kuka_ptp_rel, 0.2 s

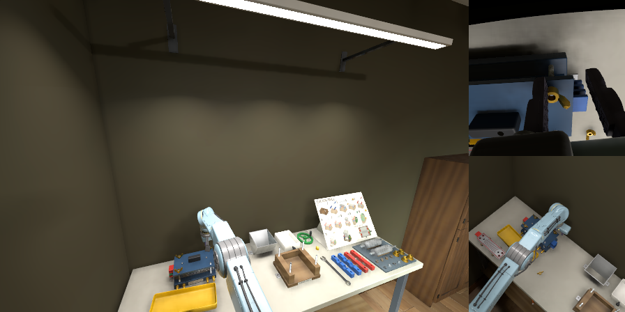R joints -7 70 2 36 -25 80 -22, 794 91 99, 11 1 -99, 13 -99 0, 38. Torso joints 582. Base. Camera 30 158 773, 94 -27 -21, -28 -96 0

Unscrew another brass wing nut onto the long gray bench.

PTP_REL {A1 -0.53, A2 0.26, A3 -0.69, A4 -0.68, A5 -1.17, A6 4.96, A7 -1.32}
GRIP(33.5)
